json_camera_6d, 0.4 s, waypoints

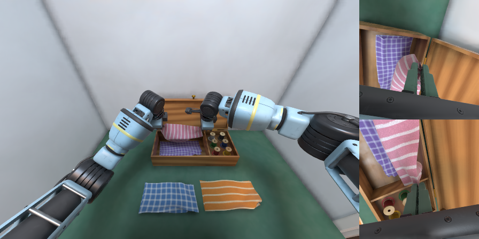R 122 40 633, 1 47 88, 0 -88 47, 2. L -100 31 629, 0 46 89, 1 -89 46, 8. Base. Head 0 38. Camera 608, 0 -79 -62
{"right": {"position": [0.122, 0.040, 0.633], "rotation": [-1.000, 0.003, 0.008, 0.001, -0.883, 0.469], "gripper": 0.002}, "left": {"position": [-0.100, 0.031, 0.629], "rotation": [-1.000, -0.005, 0.007, 0.007, -0.888, 0.460], "gripper": 0.008}, "base": [0.000, 0.000, 0.000], "head": [-0.002, 0.663]}

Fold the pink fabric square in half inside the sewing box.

{"right": {"position": [0.122, 0.004, 0.620], "rotation": [-1.000, 0.002, 0.009, 0.002, -0.913, 0.408], "gripper": 0.000}, "left": {"position": [-0.100, -0.004, 0.617], "rotation": [-1.000, -0.005, 0.007, 0.008, -0.915, 0.403], "gripper": 0.006}, "base": [0.000, 0.000, -0.001], "head": [-0.004, 0.663]}
